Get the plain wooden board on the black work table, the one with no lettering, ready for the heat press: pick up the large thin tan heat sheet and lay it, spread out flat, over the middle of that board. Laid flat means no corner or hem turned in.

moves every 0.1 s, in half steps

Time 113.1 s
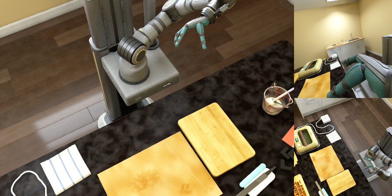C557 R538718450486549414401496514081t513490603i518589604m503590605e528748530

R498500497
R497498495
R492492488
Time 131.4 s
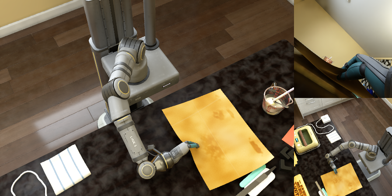C557 R543788384571557541557419514000t510532606i518539604m503542607e468753425

hold
hold
hold
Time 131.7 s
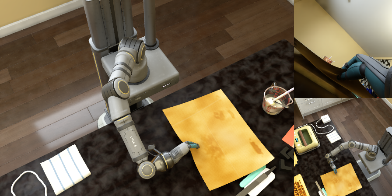C557 R543788384571557541557419514000t510532606i518539604m503542607e468753425

R497498499t502506498i500501500m500500499
R496498500t502487501i501521504m500519503
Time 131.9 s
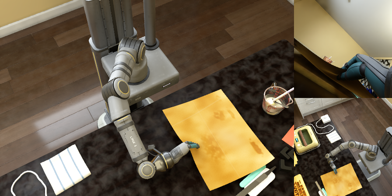C557 R543788384571557541557419514000t510532606i518539604m503542607e468753425

R490498499t502465499i501541502m500538501
R483500496t502459497i501544500m501539499
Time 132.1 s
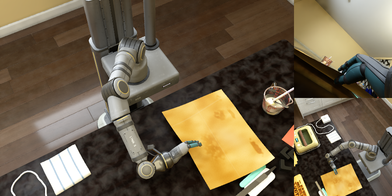C557 R542788384571557541557419514039t512513607i519562609m502567609e468752425

R466500491t501468496i499531497m501526497
R446500487i499519496m501516497
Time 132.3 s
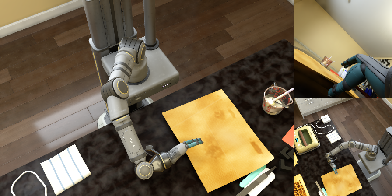C557 R540788383571557541557419514076t513493604i518580607m503583607e467753425

R432500482i499511497m500509498
R425496484499500503500
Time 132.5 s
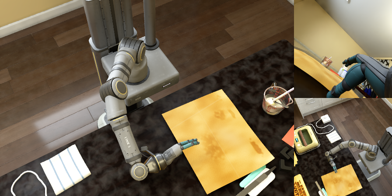C557 R535788382571557540557419514081t513490603i518587605m503589606e466753425

R436484486496502512500m500502499
R450466489491504523500e478454517
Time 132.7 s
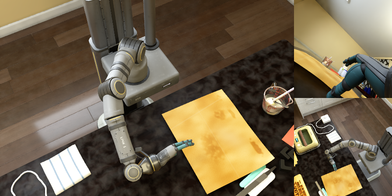C557 R530787381570559540559421514081t513489603i518589604m503590605e464753426

R470432493487506532500e486422526
R482400497484506539500e493400538
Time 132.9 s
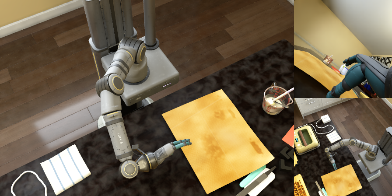C557 R527783380566566537566426516081t513489603i518589604m503590605e463748427

R491376501484506539500
R497370502485506536500
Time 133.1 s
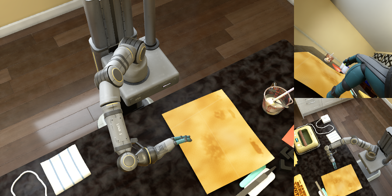C557 R526774380559574533573434517081t513489603i518589604m503590605e463740430

R498400501
R501440502494502513500
